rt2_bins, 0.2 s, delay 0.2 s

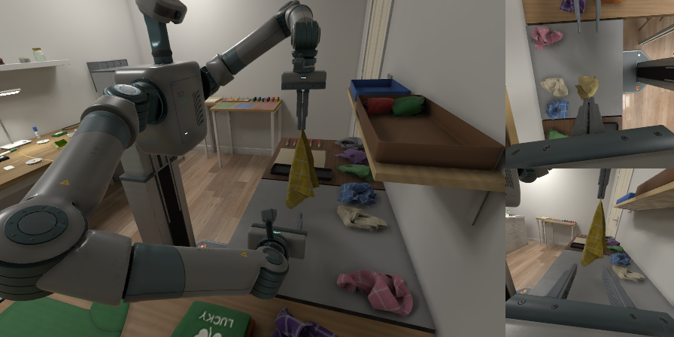R 510 -227 938, 0 97 -26, 100 0 0, 61. L 520 10 1129, 0 0 -100, -100 -9 0, 2. Camera 591 -769 1377, -27 85 -46, 96 28 -5

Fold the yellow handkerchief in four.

0 128 128 128 128 128 128 133 128 128 128 128 128 128 252
